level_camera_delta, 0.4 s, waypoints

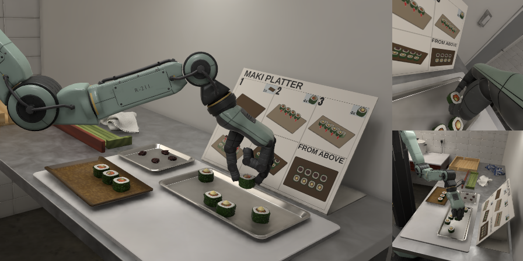R 145 383 936, 1 100 0, 98 -1 -19, 18, tips 19 28 148, 20 79 150, 8 53 83, -13 49 74. Base. Camera 473, 2 29 96, 100 -7 0

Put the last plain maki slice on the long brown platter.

R403498535500499501484t501504499i501496499m500500499r500500499 B500500500
